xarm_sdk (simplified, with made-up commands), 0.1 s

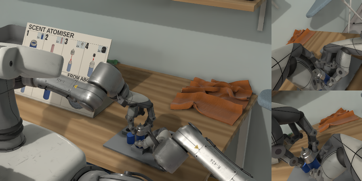R 568 -1 45, 13 85 -51, 99 -15 0, 11, tips 15 31 134, 16 68 135, 7 48 67, -11 46 60. L 567 5 89, -1 0 -100, -90 44 1, 28, tips 15 -29 134, 25 -73 135, 7 -72 136, -11 -44 71. Camera -372 -554 816, 75 46 -47, 52 -86 -1
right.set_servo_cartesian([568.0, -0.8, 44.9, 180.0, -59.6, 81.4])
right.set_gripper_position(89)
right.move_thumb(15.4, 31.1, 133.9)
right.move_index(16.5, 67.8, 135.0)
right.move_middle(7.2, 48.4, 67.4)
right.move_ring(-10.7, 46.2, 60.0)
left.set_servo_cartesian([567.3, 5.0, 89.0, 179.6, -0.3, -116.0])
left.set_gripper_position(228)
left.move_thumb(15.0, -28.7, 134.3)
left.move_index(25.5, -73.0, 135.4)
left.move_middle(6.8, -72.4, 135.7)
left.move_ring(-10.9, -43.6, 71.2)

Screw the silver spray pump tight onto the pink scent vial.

right.set_servo_cartesian([567.9, -0.7, 45.1, 180.0, -59.6, 81.4])
right.set_gripper_position(0)
right.move_thumb(16.4, 67.1, 118.9)
right.move_index(23.1, 35.0, 119.1)
right.move_middle(7.1, 48.2, 68.2)
right.move_ring(-10.7, 45.4, 60.6)
left.set_servo_cartesian([567.7, 5.1, 89.1, 180.1, 0.1, -114.0])
left.set_gripper_position(156)
left.move_thumb(15.7, -32.9, 134.4)
left.move_index(25.5, -68.0, 135.4)
left.move_middle(6.8, -66.4, 135.7)
left.move_ring(-10.9, -43.7, 70.8)
